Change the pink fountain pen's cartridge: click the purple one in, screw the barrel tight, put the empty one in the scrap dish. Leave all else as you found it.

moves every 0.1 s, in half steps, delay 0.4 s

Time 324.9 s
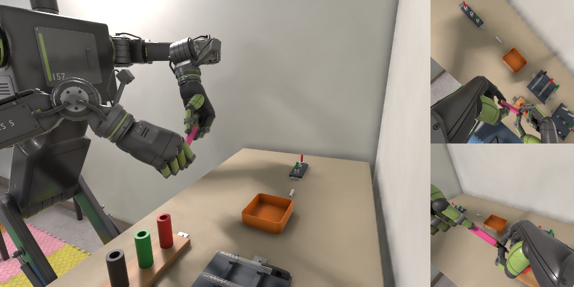C516 R478542367521583552593500464000t518535606i519554608m507545562r490542556l478541552e375525324 L484528385472557423427435478002t517465624i516443624m507455563r490457556l478458551e492479492

Rt500517489i504482487r500501499l500500499 L502502502498498498500t501478491
hold
hold
Rt500513493i503486491 L501502504500498502500
Rt500505498i501495498
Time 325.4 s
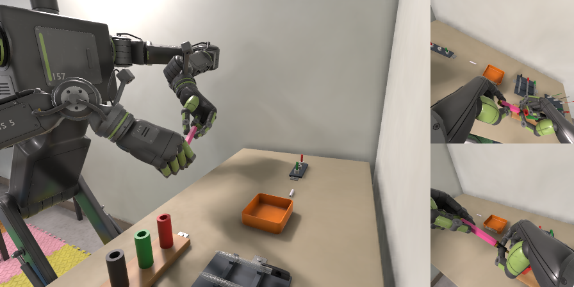C516 R478542367521583552593500464000t518535606i519554608m507545562r490542556l478541551e375525324 L484528385472557423408460504002t517465624i516443624m507455563r490457556l478458551e491483496

Rt500499500i500501500 L502502502
Rt500497500i499503500
Rt500495499i499505499
Rt499490500i498513499m500499505r500497503l501498502
Rt499494501i499511499m500498507r500498506l501498505
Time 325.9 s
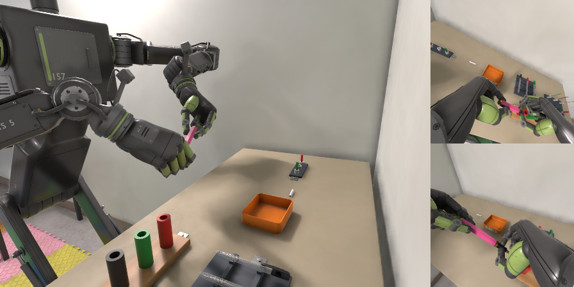C516 R478542367521583552593500464000t518534607i519554609m507545562r490543555l478541551e375525324 L484528385472556422408460504002t516465624i516443624m507455563r490457556l478458551e491483496

Rt499497500m500499509r500499505l500499504
Rt500501500i500502500r500500503l500499506
Rm500501504r500501504
Rl501500504 L498502500500498502500
Rm500500502r500501503 L498502502507488515500
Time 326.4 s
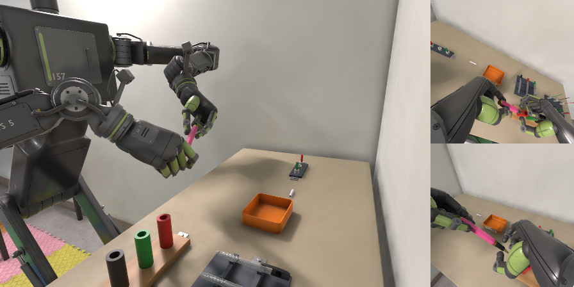C516 R478542367521583552593500464015t517525607i517567608m507543568r490540560l478539554e375525324 L485528385472556422408460503001t516465623i516443624m507455563r490457556l478458551e491483496

Rr500500502 L498502502513476534500
L496502501522460555500
Rr500499501 L496502501529448569500
L496500499533442577500e506474454
L494500499534440583500
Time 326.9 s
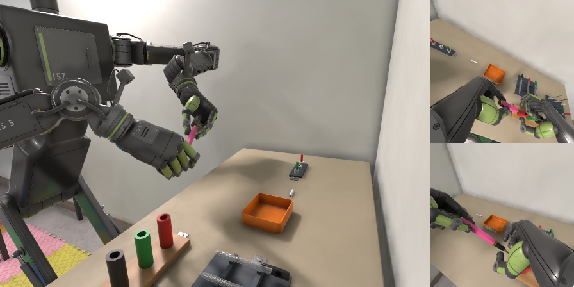C516 R478542367521583552593500464014t517526607i517568608m507543574r490541565l479539560e375525324 L485528386473557422412453496001t516465623i516443624m507455563r490457556l478458551e492481494

L494500501532440583500
L495504503534438585500
L496498501534440585500
L496498499532440585500
L496500501532440583500
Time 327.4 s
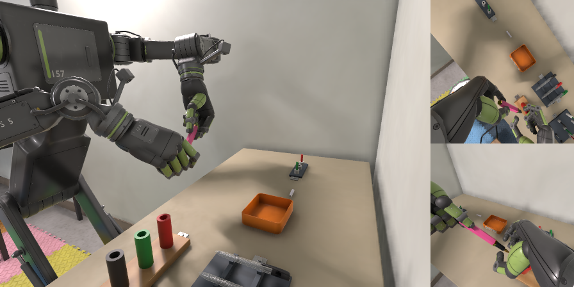C516 R478542366521583552593500464014t517526607i517568608m507543574r490540566l479539560e374523324 L485528385473558424474419447001t516465623i516443624m507455563r490457556l478458551e493478482

L498500500534438583500
L498500500532438583500
L498500500532438583500
L500500502532440581500e496536517
L500500500532438583500
